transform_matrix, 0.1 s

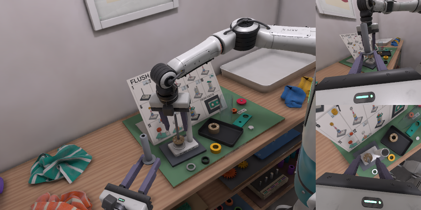R 531 -17 142, 8 -24 -97, -95 -32 0, 59. L 503 192 176, 15 -99 0, -99 -15 0, 39. Base. Camera 162 523 682, 53 -65 -55, -83 -54 -15
right matrix: 0.310 -0.947 0.081 0.531 -0.916 -0.320 -0.242 -0.017 0.255 0.001 -0.967 0.142; gripper: 0.059
left matrix: -0.001 -0.989 0.150 0.503 -0.002 -0.150 -0.989 0.192 1.000 -0.001 -0.001 0.176; gripper: 0.039
base: 0.000 0.000 0.000

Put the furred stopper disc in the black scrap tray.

right matrix: 0.310 -0.947 0.081 0.531 -0.916 -0.320 -0.243 -0.017 0.256 0.001 -0.967 0.121
left matrix: -0.001 -0.989 0.150 0.503 -0.001 -0.150 -0.989 0.192 1.000 -0.001 -0.001 0.177; gripper: 0.029
